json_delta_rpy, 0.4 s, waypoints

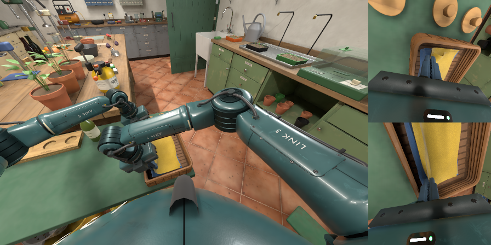R 325 117 840, 11 -30 -95, 33 -89 32, 2. L 519 184 840, 10 -31 -94, 32 -89 33, 2. Base. Head 0 45. Camera 111 0 1294, 71 0 -71, 0 -100 0

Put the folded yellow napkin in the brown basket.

{"right": {"rotation": {"roll": 0.0, "pitch": 0.1, "yaw": -0.1}, "grip": 0.15}, "left": {"position": {"x": 0.0, "y": 0.2, "z": -0.2}, "rotation": {"roll": 0.0, "pitch": -0.5, "yaw": 0.0}, "grip": 0.14}, "head": {"pan": 0.1, "tilt": -0.1}}
